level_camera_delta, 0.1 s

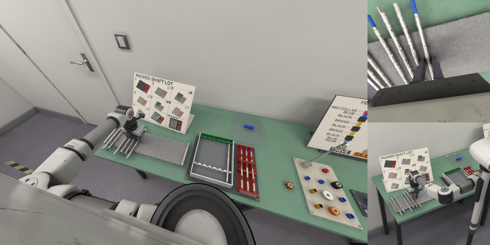R -273 616 403, -1 100 0, 96 1 -28, 17. Base. Head 16 49. Camera 1444, 0 75 66, 100 0 0

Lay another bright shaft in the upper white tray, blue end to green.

R500500500500500500483 B500500500
